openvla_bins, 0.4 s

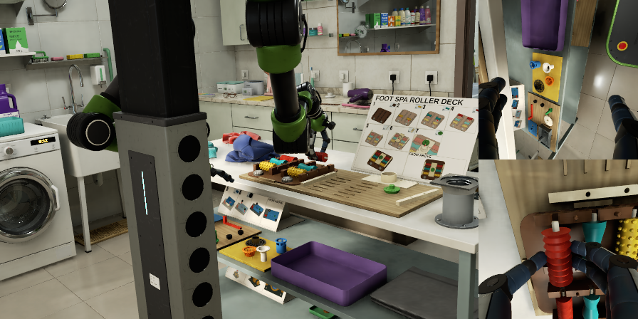R 283 -18 1827, 6 97 24, -76 20 -62, 28, tips 0 -22 145, 12 23 146, -12 23 146. L -81 115 1685, 46 71 53, -61 69 -40, 126, tips 0 75 145, 12 -74 147, -12 -74 147. Base. Camera 509, -7 -97 -24

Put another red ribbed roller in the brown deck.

130 145 132 128 128 128 27 128 128 128 128 128 128 128 128 128 128 128 128 128 128 128 255 128 128 128 128 128 128 128 128 128 128 128 128
